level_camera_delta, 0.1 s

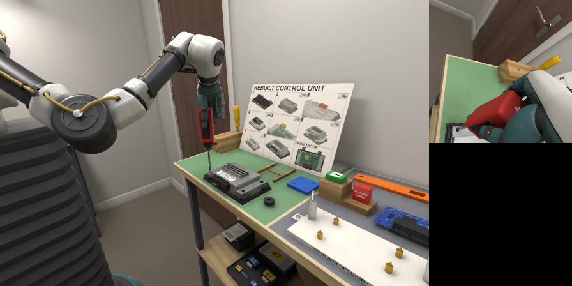R -38 151 660, 0 100 -1, -10 1 100, 33, tips 24 22 124, 17 72 126, 2 69 125, -13 61 121, -28 65 109. Base. Camera 356, -3 32 95, 100 9 0

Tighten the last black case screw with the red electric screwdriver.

R500499500500500500486t496551474i503466487m502482492r501494498l500500500 B500500500
